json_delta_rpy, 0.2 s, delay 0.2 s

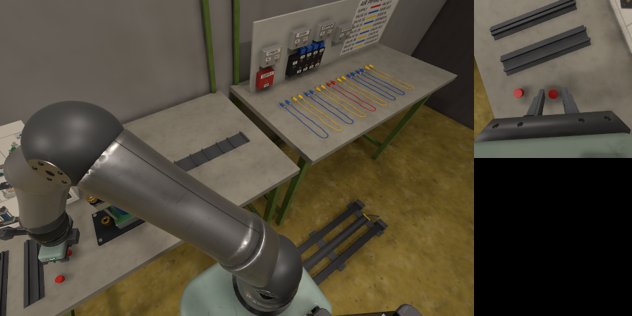R 408 455 25, 9 34 -94, 97 -25 0, 33. Base. Camera -3 110 679, 53 -33 -78, -53 -85 0

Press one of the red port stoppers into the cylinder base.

{"arm": {"grip": 0.00}}
